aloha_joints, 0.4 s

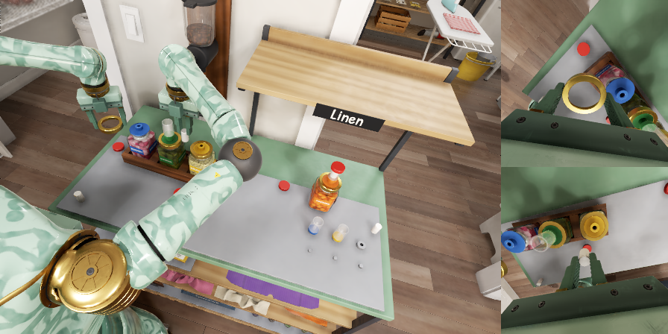R joints 112 32 -82 87 146 -132 104, 544 -169 253, 0 0 -100, 0 -100 0, 20. L joints 126 19 -115 86 142 -91 118, 546 93 190, 1 -1 -100, 54 -84 1, 73. Torso joints 255. Base. Camera -4 -460 802, 65 9 -75, 26 -96 11
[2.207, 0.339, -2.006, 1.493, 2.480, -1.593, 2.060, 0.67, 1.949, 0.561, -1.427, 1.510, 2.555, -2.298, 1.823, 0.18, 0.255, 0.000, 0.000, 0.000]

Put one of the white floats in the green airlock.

[2.206, 0.338, -2.006, 1.491, 2.480, -1.593, 2.060, 0.58, 1.992, 0.266, -1.425, 1.139, 2.543, -2.331, 1.769, 0.00, 0.255, 0.000, 0.000, 0.000]
